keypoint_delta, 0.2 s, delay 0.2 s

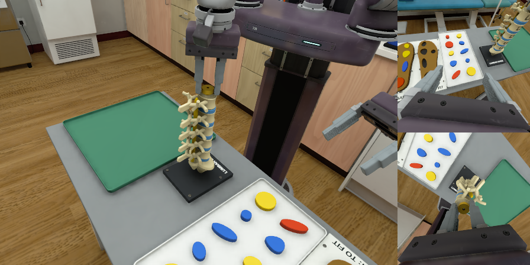R 36 255 467, 1 100 0, -100 1 6, 28. L 314 316 360, -72 65 -24, -27 5 96, 94. Base. Camera 532, 4 63 77, 100 -6 0

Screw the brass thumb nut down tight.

R499500500507500516493500487 L500500500499500501499500501 B500500500
